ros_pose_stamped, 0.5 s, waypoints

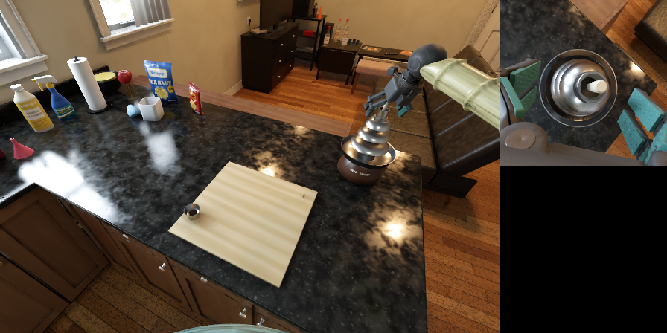R 1021 -192 308, 41 14 -90, 31 -95 0, 105. Base. Head 18 42. Camera 130 25 742, 70 23 -67, 31 -95 0
pose: {position: {x: 1.0208, y: -0.1916, z: 0.3079}, orientation: {x: -0.963, y: -0.152, z: -0.221, w: 0.037}}
gripper: {position: 0.1054}
base: {forward: 0.0000, left: 0.0000, turn_left: 0.000}
head: {pan: 0.315, tilt: 0.735}

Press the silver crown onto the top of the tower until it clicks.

pose: {position: {x: 0.8851, y: -0.1010, z: 0.3085}, orientation: {x: -0.951, y: -0.214, z: -0.218, w: 0.048}}
gripper: {position: 0.1061}
